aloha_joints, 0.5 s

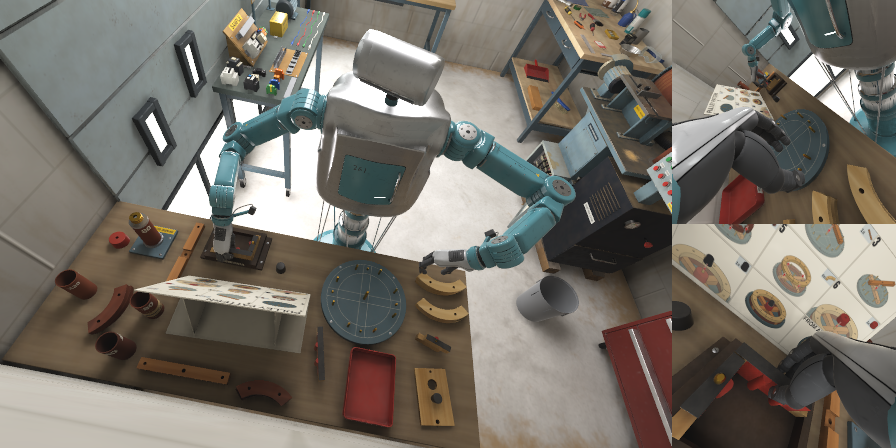R joints -7 52 6 112 46 -70 17, 392 -420 918, -14 2 -99, 99 -3 -14, 13, tips 15 31 124, 21 59 126, 4 60 125. L joints 78 70 -77 113 113 -66 -54, 381 243 1062, 0 0 -100, 0 100 0, 44, tips 16 -18 124, 21 -77 126, 4 -76 125. Torso joints 387. Base. Camera 830 -87 1877, -55 0 -83, -16 98 11
[1.362, 1.225, -1.340, 1.977, 1.977, -1.155, -0.935, 0.46, 0.016, -0.018, 0.124, 0.021, -0.077, 0.126, 0.004, -0.076, 0.125, -0.115, 0.914, 0.111, 1.962, 0.803, -1.217, 0.292, 0.14, 0.015, 0.031, 0.124, 0.021, 0.059, 0.126, 0.004, 0.060, 0.125, 0.387, 0.000, 0.000, 0.000]

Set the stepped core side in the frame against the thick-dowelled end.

[1.362, 1.225, -1.340, 1.977, 1.977, -1.155, -0.936, 0.45, 0.016, -0.017, 0.124, 0.021, -0.077, 0.125, 0.004, -0.076, 0.125, -0.113, 0.915, 0.111, 1.964, 0.806, -1.221, 0.293, 0.21, 0.015, 0.027, 0.125, 0.021, 0.062, 0.126, 0.004, 0.064, 0.125, 0.387, 0.000, 0.000, 0.000]
